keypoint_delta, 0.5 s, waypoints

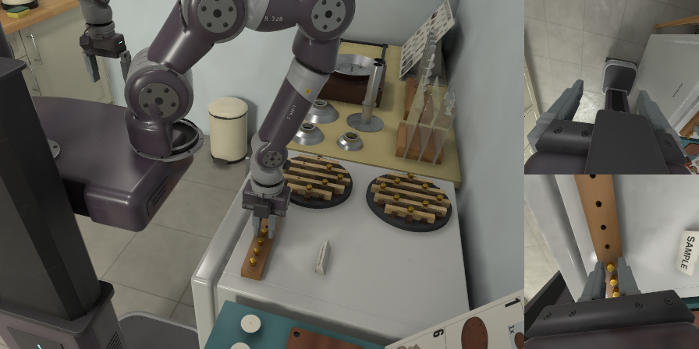R 26 655 630, 0 100 0, 97 0 -26, 24. L -395 473 1005, 0 100 0, 96 0 -27, 94. Base. Camera 704, 2 62 79, 100 -3 0

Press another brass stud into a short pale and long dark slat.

R499500500524500493478500505 L500500500500500500500500500 B500500500
